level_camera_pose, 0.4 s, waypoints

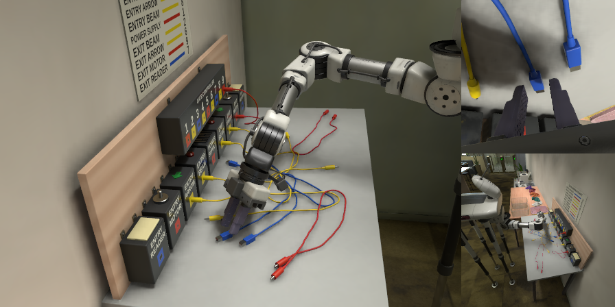R -48 611 796, -46 85 -28, 52 0 -85, 28. Base. Camera 643, -4 47 88, 100 8 0
R488653449454585472552500415028 B500500500

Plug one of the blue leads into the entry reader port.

R487656449455585473552500415028
